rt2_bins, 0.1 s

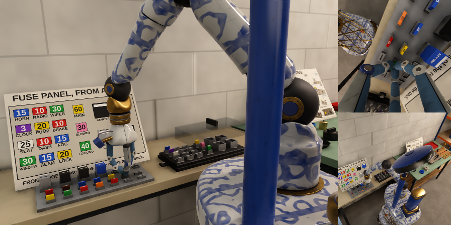R 356 324 35, 0 -1 -100, 98 19 0, 1, tips 0 -11 146, 5 5 145, -6 5 144. Base. Camera -384 394 376, 94 -27 -22, -29 -96 -3

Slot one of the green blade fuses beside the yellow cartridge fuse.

0 129 125 136 128 128 128 253 128 128 128 128 128 128 128 128 128 128 128 128
